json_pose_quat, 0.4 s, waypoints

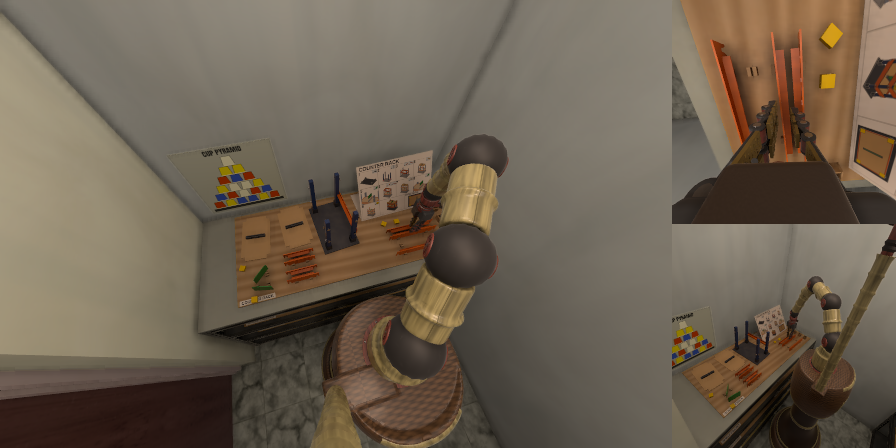R 508 -363 88, 0 1 -100, 100 -6 0, 20. Base. Camera 46 167 1054, 51 -14 -85, -26 -96 0
{"arm": {"position": [0.508, -0.363, 0.088], "rotation": [0.002, -0.729, -0.685, -0.003], "gripper": 0.020}, "base": [0.000, 0.000, 0.000]}

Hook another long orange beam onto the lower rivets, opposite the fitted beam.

{"arm": {"position": [0.502, -0.376, 0.083], "rotation": [0.001, -0.708, -0.706, 0.002]}}
